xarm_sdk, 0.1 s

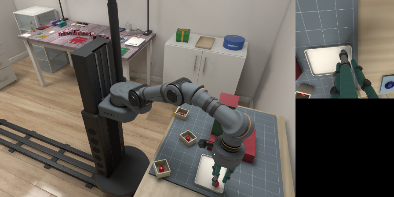R 633 -270 66, 1 1 -100, 62 -79 0, 36. Base. Camera 561 -795 804, -32 73 -61, 92 40 0
arm.set_servo_cartesian([633.2, -270.2, 66.3, -179.9, -0.5, 38.2])
arm.set_gripper_position(241)
base.move(0.0, 0.0, 0.0)

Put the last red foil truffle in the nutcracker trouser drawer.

arm.set_servo_cartesian([633.7, -268.9, 62.3, -180.0, -0.5, 38.2])
